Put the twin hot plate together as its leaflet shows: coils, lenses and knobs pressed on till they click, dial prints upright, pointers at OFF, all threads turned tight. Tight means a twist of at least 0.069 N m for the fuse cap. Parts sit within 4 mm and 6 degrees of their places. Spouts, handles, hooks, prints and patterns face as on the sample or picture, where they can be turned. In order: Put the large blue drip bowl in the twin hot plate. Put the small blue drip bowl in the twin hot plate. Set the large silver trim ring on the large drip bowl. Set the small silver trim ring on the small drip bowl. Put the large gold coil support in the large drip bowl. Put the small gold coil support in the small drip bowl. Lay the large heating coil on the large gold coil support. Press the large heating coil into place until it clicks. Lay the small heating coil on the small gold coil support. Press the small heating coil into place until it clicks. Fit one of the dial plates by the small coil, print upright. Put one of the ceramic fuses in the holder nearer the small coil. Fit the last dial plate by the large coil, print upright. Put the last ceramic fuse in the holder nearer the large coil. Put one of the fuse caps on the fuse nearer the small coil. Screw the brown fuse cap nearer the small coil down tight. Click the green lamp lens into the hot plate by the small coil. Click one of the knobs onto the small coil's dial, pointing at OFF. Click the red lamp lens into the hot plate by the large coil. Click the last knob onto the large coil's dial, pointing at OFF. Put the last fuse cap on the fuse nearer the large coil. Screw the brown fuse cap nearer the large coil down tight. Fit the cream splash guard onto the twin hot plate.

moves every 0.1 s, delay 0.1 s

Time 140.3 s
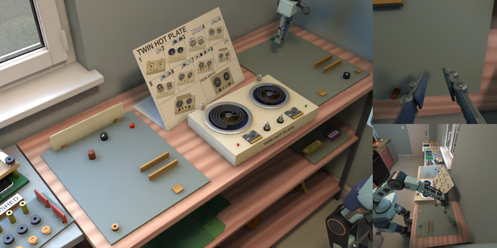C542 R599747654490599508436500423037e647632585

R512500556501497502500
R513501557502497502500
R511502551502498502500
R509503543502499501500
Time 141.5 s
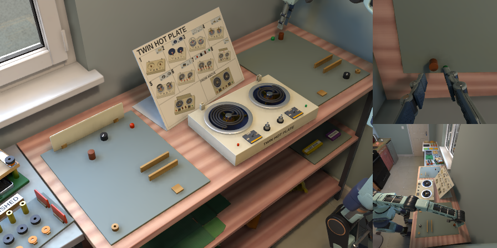C542 R609754694486599510441500419037e653671608

R500508500
R501517500
R501524500
R500523500
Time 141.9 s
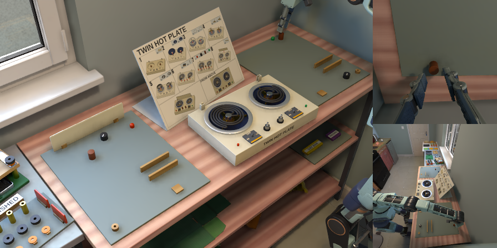C542 R609759694487599510441500419037e653673608

R500520500
R499514500
R500507500
R500502500
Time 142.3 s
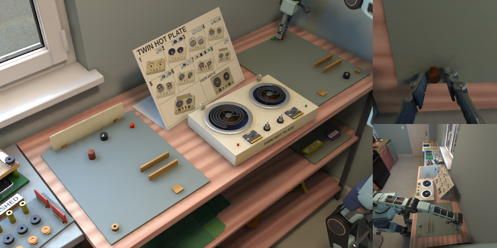C542 R609766694487599510441500419037e653678608

hold
hold
R500500500500500500463
hold
hold
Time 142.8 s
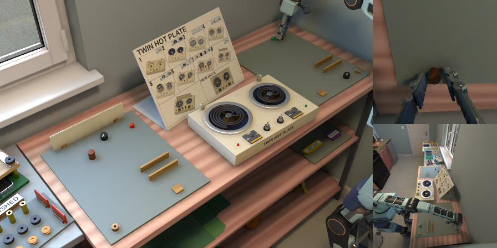C542 R609766694486599510441500419034e653678608

hold
hold
hold
R500498500
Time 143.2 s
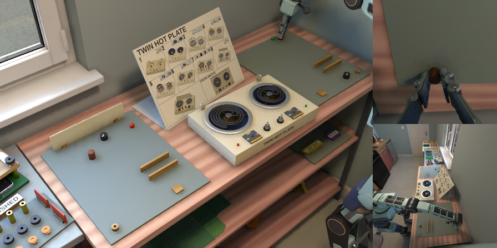C542 R609766694486599510441500419022e653678608

R500492500
R499485498500499500500
R497481485500491500500
R495480470500482500500
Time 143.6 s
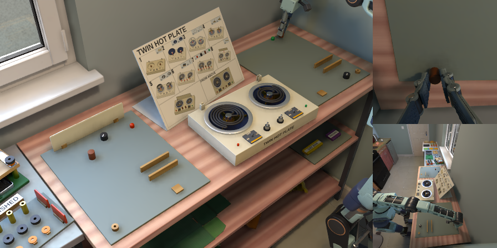C542 R609762693486599510443500418022e653675608

R493484457500474500500
R491490449499469500500
R491493444499466499500
R491493443499465499500
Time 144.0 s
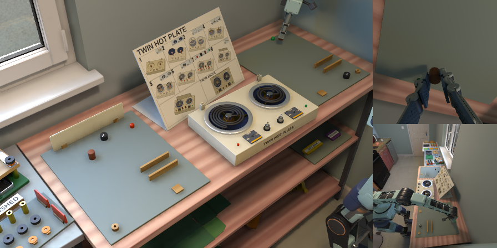C542 R605756674483598504479500402022e655652602

R491493444499466500500e504470484
R491493445498467500500e504475485
R491493445498466499500
R491493445499465499500
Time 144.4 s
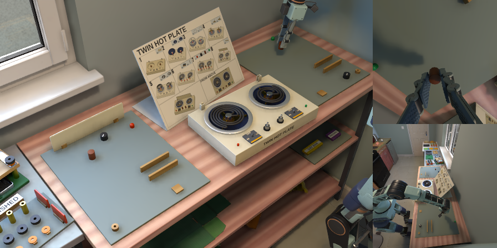C542 R601752650483598495530500405022e657637595

R491493445499466500500
R491493445499467500500
R491493445499466500500
R490493445499466499500
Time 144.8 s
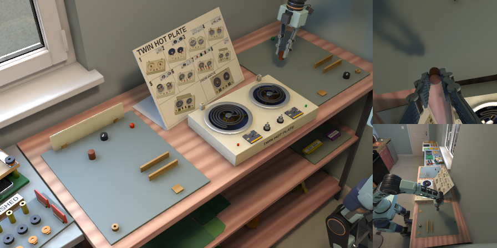C542 R597749627488598487573500431022e659629588

R491493446499466499500
R491492446499466500500
R491492445499466500500
R491493445500467500500
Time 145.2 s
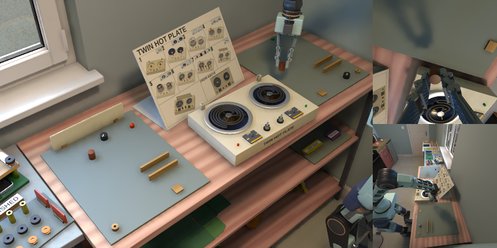C542 R593746603496598483597500476022e658623582

R490493446500467500500
R491493446499467500500
R491493446499467500500
R491493447499467500500
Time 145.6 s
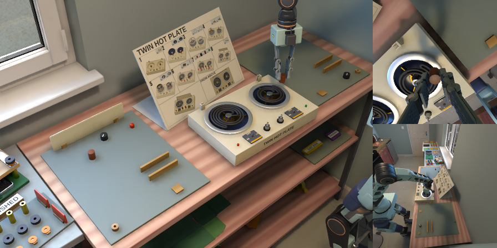C542 R589743579505598483597500526022e654620576

R491493446500466500500
R491492446500467500500
R491492446499467500500
R491494447499467500500
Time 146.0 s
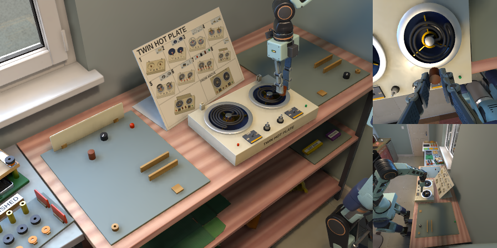C542 R585739556512598487572500570022e649618569

R491499452499470500500
R493504460500476500500
R496510477500486500500
R499514492
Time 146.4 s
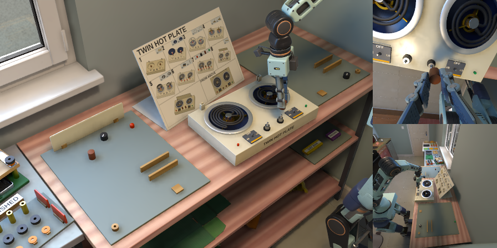C542 R581739537516598493538500592022e641620564

R500511500
hold
hold
hold
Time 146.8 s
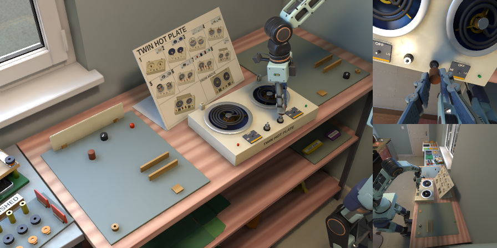C542 R581743536516598493537500593022e638622564

R500505501
R500511501
R500513500
R500511500
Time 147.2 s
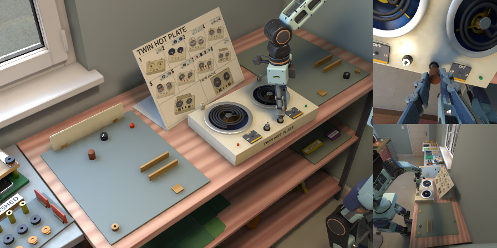C542 R581746537517598493537500593022e637623565

R500510500
R500508500499501500500
R500505500499506500500
R500501500500514500500
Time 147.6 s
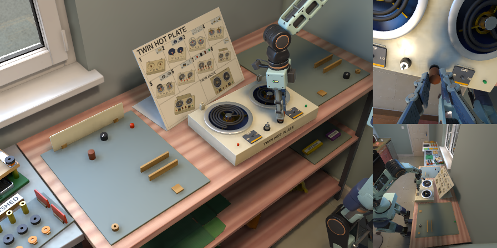C542 R581750537517598492538501592022e635625566

R500501500500524500500
R500501500500531500500
R501501500500534500500
R501501500500536500500
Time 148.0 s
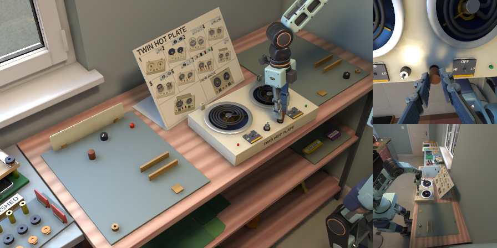C542 R581750537513598487569500572022e637623565

R501501500500537500500
R501501500500536500500
R501501500500536500500
R501501500500536500500e506489486
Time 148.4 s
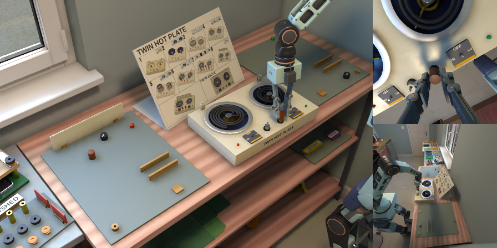C542 R582750537504598483597500525022e640619562

R501501499500536500500
R501501499500536500500
R501501499500536500500
R500501499500535500500
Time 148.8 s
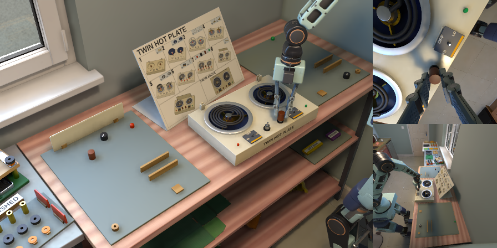C542 R582750537495598483596500471022e643614556

R500501499500536500500
R500501499500536500500
R500501499500536500500
R500501499500536500500
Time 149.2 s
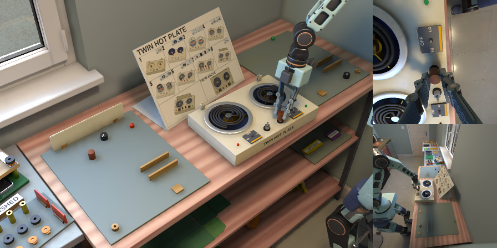C542 R582750537488598487572500431022e644611548

R500501499500536500500
R500501499500537500500
R500501499500536500500
R499501499500536500500
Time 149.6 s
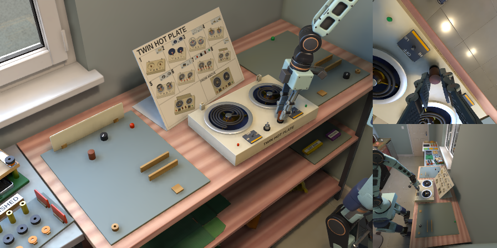C542 R583750537483599497519500402022e644608537

R499501499499536500500
R499501499500536500500
R499501499500536500500
R499501499500536500500e495505470
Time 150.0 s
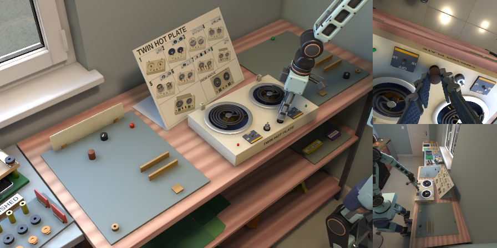C542 R583750536485599507466501406022e643608525

R499501499500536500500
R499501499500537500500
R499501499500537500500
R499501500500536500500
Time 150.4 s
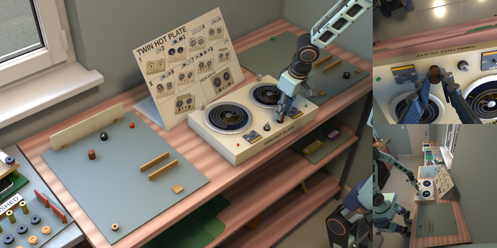C542 R582750536489599513426501432022e641610513

R499501500500536500500
R499501500500537500500
R499501500500536500500e491513479
R499501500500536500500
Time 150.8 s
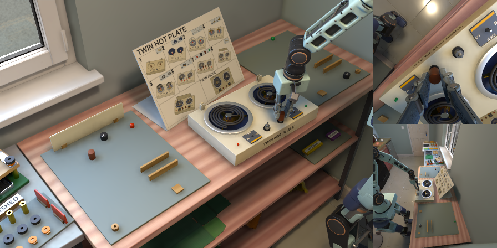C542 R582750536499598518401501487022e638614504

R499501500500536500500
R499501500500536500500
R499501501500536500500
R499501501500536500500
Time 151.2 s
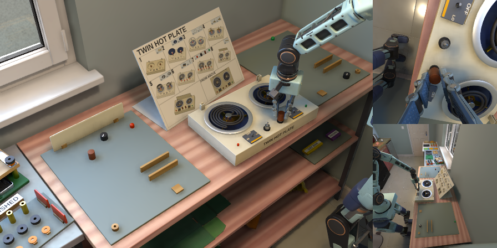C542 R582750536508598516409501541022e634620496

R499501501500536500500
R499501501500536500500
R500501501500536500500
R500501501501536500500
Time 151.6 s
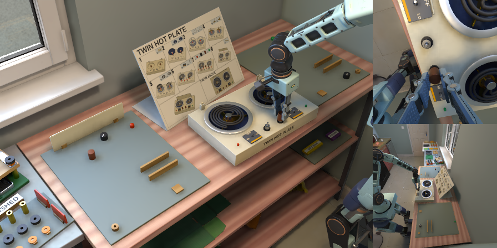C542 R581750537515598510442501582022e629625494

R500501501500536500500e491512495
R500501501500534500500
R500501501501527500500
R500501501500519500500
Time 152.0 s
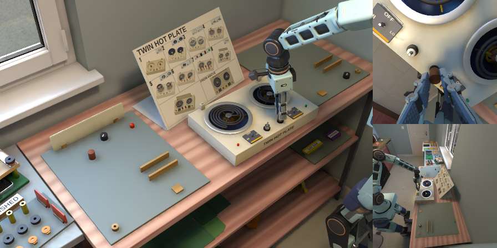C542 R581750537518598503485500599022e626630492

R500501500500510500500
R500501500
hold
hold
R500501500500499500511
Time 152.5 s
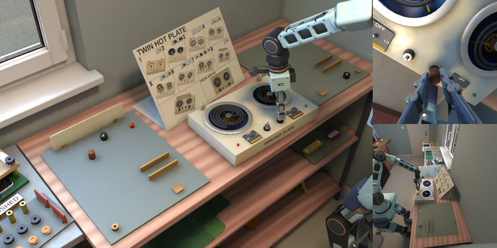C542 R581750537518598500503500600022e625631492

hold
hold
hold
R500500500500495500500
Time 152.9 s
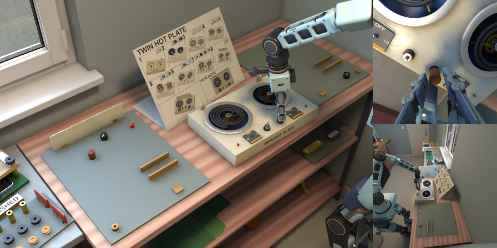C542 R581750537518598500503500600033e625631492

R500500500500485500500
R500500500500472501500
R500500501500458502500
R500500501499448502500
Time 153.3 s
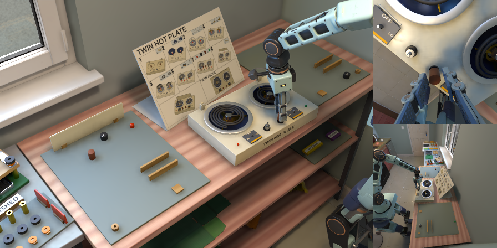C542 R581751537517598503481500598033e626629492

R500500501499446501500
R500500500499444501500
R500499500499445501500
R500499500498444501500
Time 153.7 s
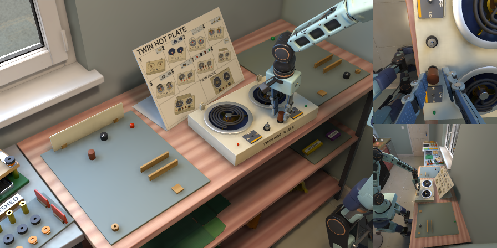C542 R581751537509599512416501555033e632622497

R500500500498444500500
R500500500498445500500
R500500500498445499500
R500500500498444499500
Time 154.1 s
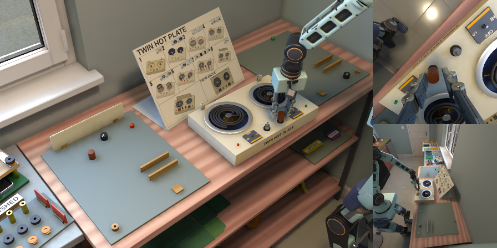C542 R581751537498599512403501475033e637614508

R500500500499444499500
R500499500499444499500
R500499499499445498500e502497527
R500500499499445498500
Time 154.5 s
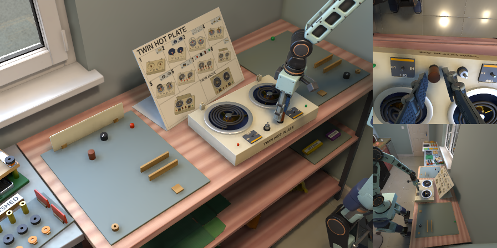C542 R581751537492600505454501411033e639611522

R500501499499443498500
R500500500500444498500
R501500500501444499500
R501500499501445499500
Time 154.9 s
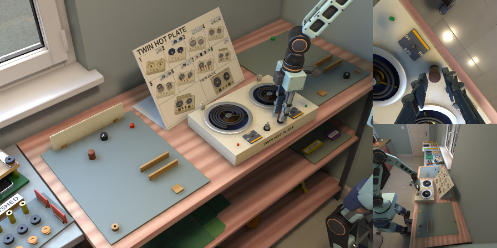C542 R581751537495600498536500407033e639611533

R501500500501445499500
R500500500501444499500
R501500500501444499500e497504513
R500500500502444500500
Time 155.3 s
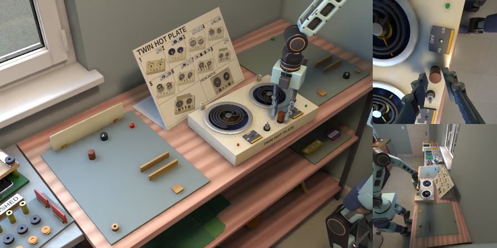C542 R582751536499600496593500463033e639612541

R501500499502444500500
R501501500502445500500
R501500501501446501500
R500500500501453501500
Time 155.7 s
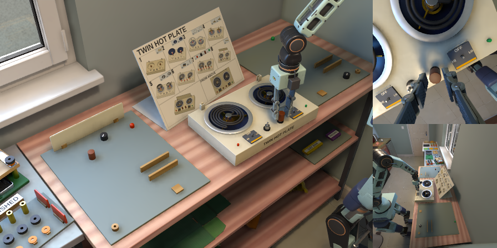C542 R582750536501600498594500535033e638614546

R500500500501465501500
R500500499500479500500
hold
R500500500500498500500
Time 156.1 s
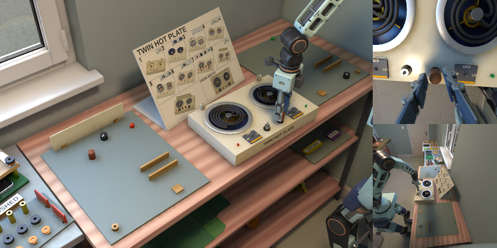C542 R582750536501600499554500584033e639615551

hold
hold
R500500501500501500485
hold
R500500500
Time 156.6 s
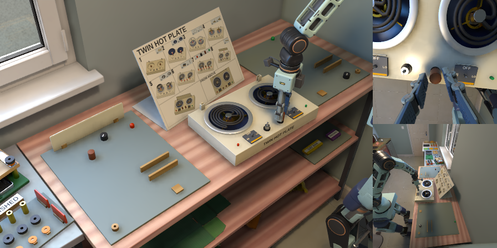C542 R582750536501600499552500585033e639615551

hold
hold
hold
R500500499500505500495
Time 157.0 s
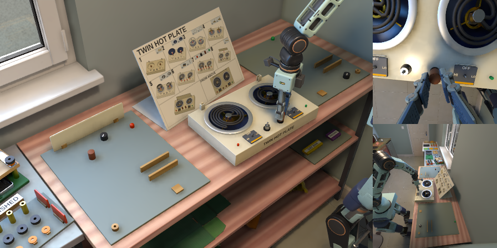C542 R582750536501600500553500585023e639615551

R500500499500516500500
R500500499500530500500
R500500499500545500500
R500500499500554500500
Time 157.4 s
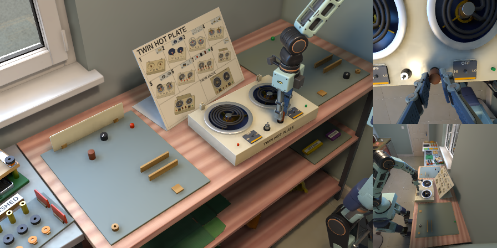C542 R582751536501600500571500570023e639614549

R500500499500557500500
R500500499500557500500e498497479
R500500499500559500500
R500500499500558500500
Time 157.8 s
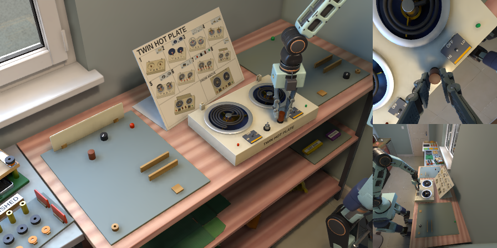C542 R582751536501600499600499505023e638613541

R500500499500557500500
R500500499500558500500
R500500500500558500500
R500500500500558500500
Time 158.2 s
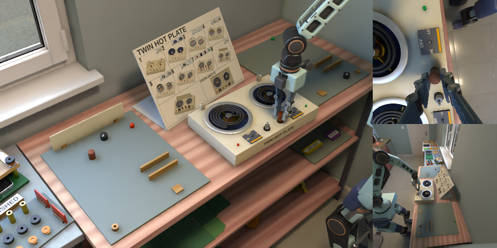C542 R582751536500600500560500420023e638612534

R500500500500559500500
R500500499500558500500e497502480
R500500500500559500500
R500500500500558500500
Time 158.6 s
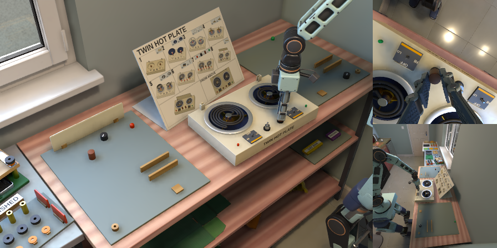C542 R582751537500600500478500403023e637612526

R500500500500557500500
R500500499500558500500
R500500499500558500500
R500500499500558500500
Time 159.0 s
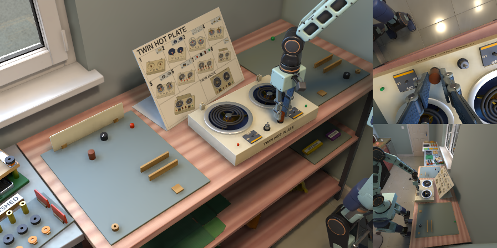C542 R582751537501600500411501454023e636613519

R500500499500559500500e497506478
R500500499500558500500
R500500499500557500500
R500500499500558500500
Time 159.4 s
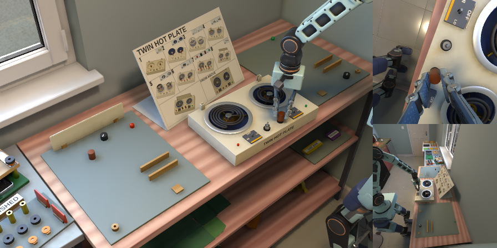C542 R582751537501600501408500539023e634615510

R500500499500559500500
R500500499500557500500
R500500499500556500500e496512477
R500500499500550500500
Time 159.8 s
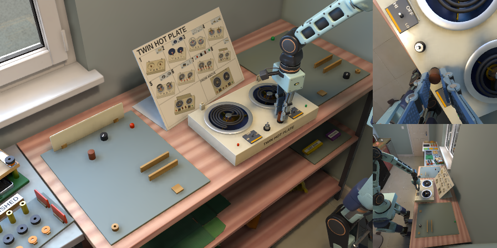C542 R582751537501600501469500595023e633618502

R500500499500538500500
R500500499500523500500
R500500499500509500500
hold
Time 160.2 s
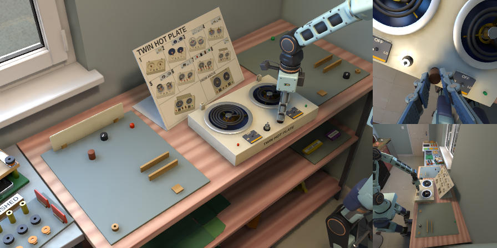C542 R582751537501600501527499596023e632622495

hold
R500500499500499500510
hold
hold
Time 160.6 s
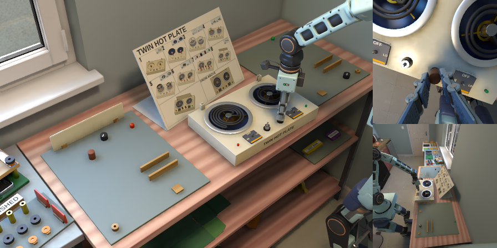C542 R582751537501600501529499596024e632622494

hold
R500501501500495500500
R500500501500485500500
R500500501500471500500
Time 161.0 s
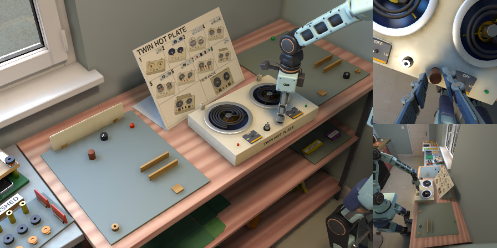C542 R582751537500600501528499596033e632622495

R501500501500457500500
R501500500500448500500
R500500500500445500500
R500500500500443500500
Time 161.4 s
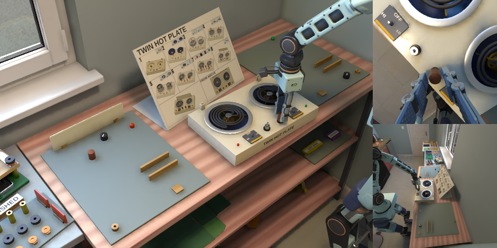C542 R582751537501600501478499598033e633618502

R499499500500443500500
R500499500500443500500
R500500500500442500500e502495517
R500500500500442500500
